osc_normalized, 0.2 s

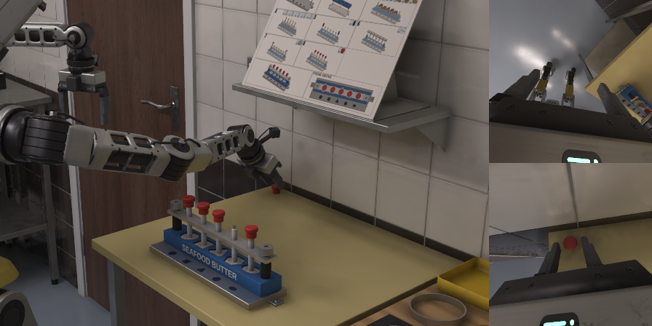R 707 -446 34, 60 -22 -77, -34 -94 0, 40. L 401 -48 248, 0 0 -100, 0 -100 0, 110. Base. Camera -1106 -1205 757, 86 40 -32, 43 -90 0

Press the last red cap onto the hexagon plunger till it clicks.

[0.041, -0.012, -0.057, 0.000, 0.000, 0.000, 0.27, 0.000, 0.000, 0.000, 0.000, 0.000, 0.000, -1.00, 0.000, 0.000, 0.000]
